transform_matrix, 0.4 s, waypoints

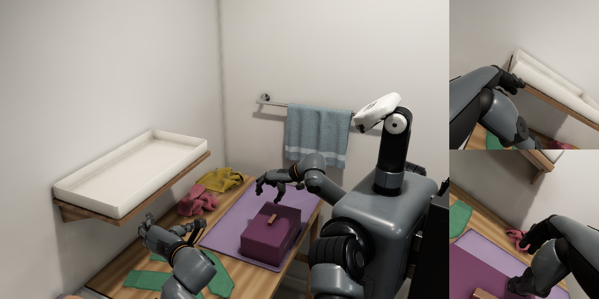R 494 -120 212, 30 8 -95, 93 20 31, 52, tips 17 12 124, 27 81 125, 6 81 125, -13 40 67. L 457 359 381, 57 -77 -28, -81 -57 -10, 96, tips 17 13 122, 29 -106 123, 6 -107 125, -18 -107 121. Base. Camera -204 837 974, 62 -65 -43, -74 -67 -4
right matrix: -0.217 0.929 0.299 0.494 0.976 0.203 0.076 -0.120 0.010 0.309 -0.951 0.212; gripper: 0.052; thumb: 0.017 0.012 0.124; index: 0.027 0.081 0.125; middle: 0.006 0.081 0.125; ring: -0.013 0.040 0.067
left matrix: 0.089 -0.814 0.575 0.457 -0.286 -0.574 -0.768 0.359 0.954 -0.096 -0.284 0.381; gripper: 0.096; thumb: 0.017 0.013 0.122; index: 0.029 -0.106 0.123; middle: 0.006 -0.107 0.125; ring: -0.018 -0.107 0.121
base: 0.000 0.000 0.000

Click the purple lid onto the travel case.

right matrix: -0.217 0.902 0.374 0.498 0.976 0.197 0.092 -0.119 0.009 0.385 -0.923 0.229; index: 0.026 0.081 0.125; ring: -0.013 0.040 0.066
left matrix: 0.089 -0.813 0.575 0.458 -0.286 -0.574 -0.768 0.359 0.954 -0.096 -0.284 0.381
